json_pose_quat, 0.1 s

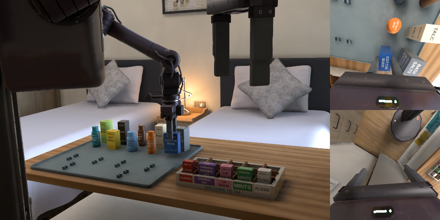R 290 -384 404, 0 0 -100, 0 100 0, 110. L 395 512 89, 0 0 -100, 51 86 0, 33. Base. Camera 105 -828 448, 19 96 -19, 98 -20 -4
{"right": {"position": [0.290, -0.384, 0.404], "rotation": [0.002, 0.000, -1.000, 0.000], "gripper": 0.110}, "left": {"position": [0.395, 0.512, 0.089], "rotation": [0.002, -0.267, -0.964, 0.000], "gripper": 0.033}, "base": [0.000, 0.000, 0.000]}

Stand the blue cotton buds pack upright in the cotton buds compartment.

{"right": {"rotation": [0.001, 0.000, -1.000, -0.001]}, "left": {"position": [0.399, 0.496, 0.127], "rotation": [0.002, -0.271, -0.962, 0.001], "gripper": 0.030}}
